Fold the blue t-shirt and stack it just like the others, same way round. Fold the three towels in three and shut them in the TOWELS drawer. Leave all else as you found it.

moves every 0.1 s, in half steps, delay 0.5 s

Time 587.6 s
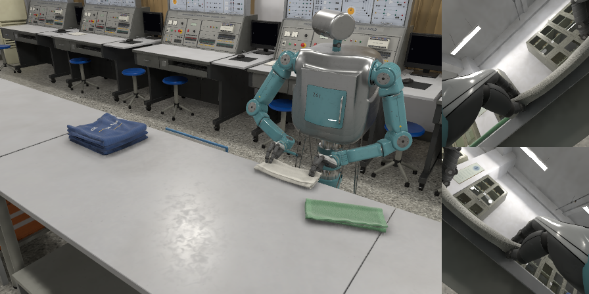C525 R554693630454547425475412460003t515534625i522552626m503552627e546666734 L595693599441547434531588535003t516466625i521448626m509449626e701673646

R494468494516500491500 L496470494515500488500
R493464489519500488500e475484493 L493466491517498487500
R492462487522500486500e474482485 L492462487519498483500
R488460485524500485500e473480480 L489460483522500480500
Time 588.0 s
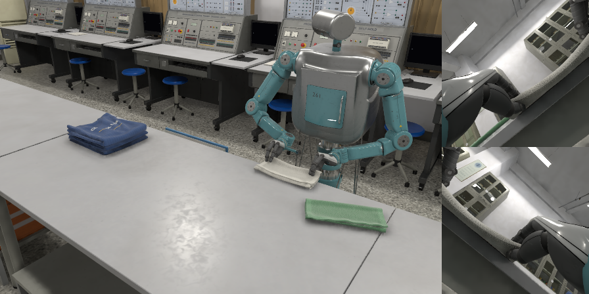C525 R553690630456553428472415455003t515534625i522552626m503552627e544665736 L595690599444553437536585539003t516466625i521449626m509449626e702673648

R487458483527500484500 L487458483524502479500
R489458483527500482500 L488460485525502477500
R490458486530500481500 L489460488525500477500
R491460489529498483500t505540481 L489460490527500478500
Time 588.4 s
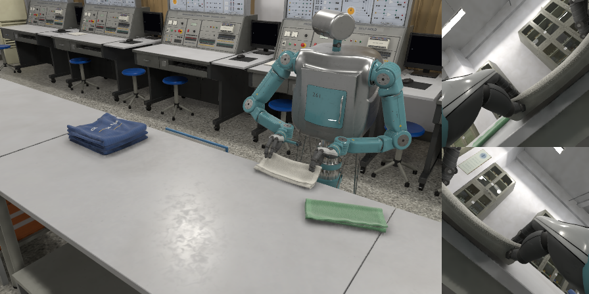C525 R552683628461567437464426443002t515534625i521551626m503551627e540662734 L594683597451567444544575550003t516467625i521449626m509449626e701674648

R493462489529498483500 L491460490527500478500
R495464490527500484500 L494464494524500479500
R498468495524500485500e484472454 L496468494521500482500
R500474500522500486500e485474463 L498474499519500483500
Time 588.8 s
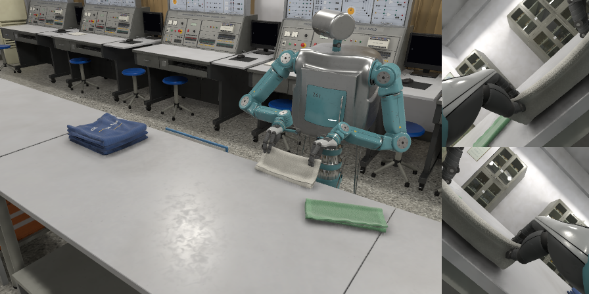C525 R550675625471583452456444430002t515534625i521551626m504551627e535657727 L592675594463582457555557562002t516467625i521449626m508450626e693672635

R501478503519500488500 L501478503516500484500
R503482503517500489500 L502482505515500488500
R503484503513500492500 L503486503512500489500
R505488504513500494500 L505488504510500491500
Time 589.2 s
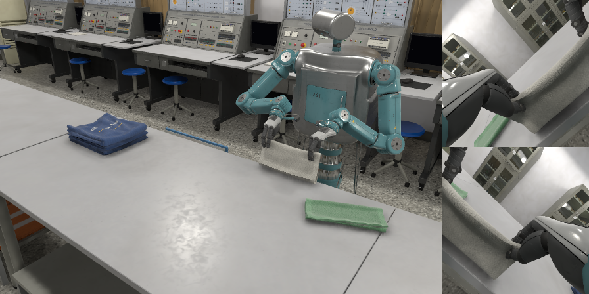C525 R549668624480592467452461421002t515534625i521551626m504551627e531652718 L591668593474592471561539569002t516467625i521449626m508450626e680670626

R503490503510500495500 L502490505509500493500
R503494503506500496500 L501494503506500496500
hold
R500500500 L502500501501500498500
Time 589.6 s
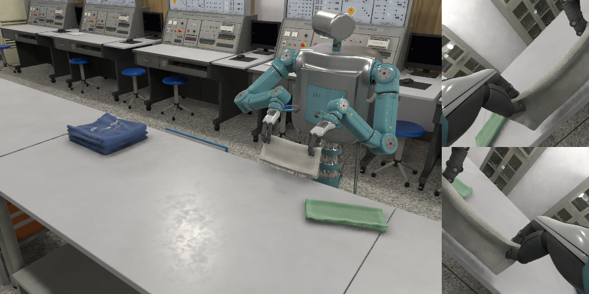C525 R550664625488597479449476417002t515533626i521550625m504551626e529648712 L591664594484597482564524573002t516467625i521449626m508450625e672667622

hold
hold
hold
B500498500
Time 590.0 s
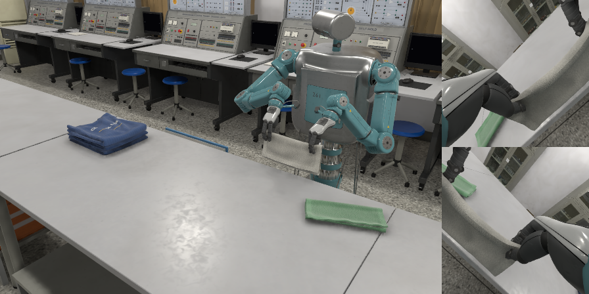C525 R551662626492599485448483416002t515533626i521550625m504551626e529647710 L592662595488598487566518573002t516467625i521449626m508450625e669666621

B499494500
B499488500
B499482501
B498477501
